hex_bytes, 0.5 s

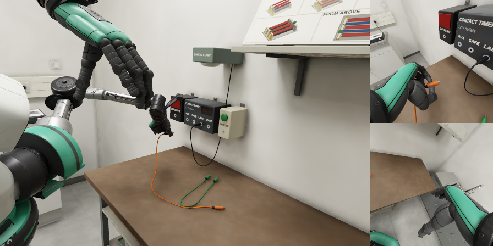R -115 68 379, 0 100 0, 98 0 -21, 96, tips 15 -12 123, 21 106 124, 4 106 125, -13 107 122, -28 104 102. L -56 345 1006, 40 89 23, 49 1 -87, 2, tips 18 -34 106, 18 -57 108, 6 -45 63, -10 -43 56, -22 -42 51. Base. Camera 531, 1 27 96, 100 -5 0

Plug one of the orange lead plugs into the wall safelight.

80080080080080080000080080080080080080080080080080080080080080080098F1B37A08FB7D5624FEA800800800800800800800800800800800800800800800800800800
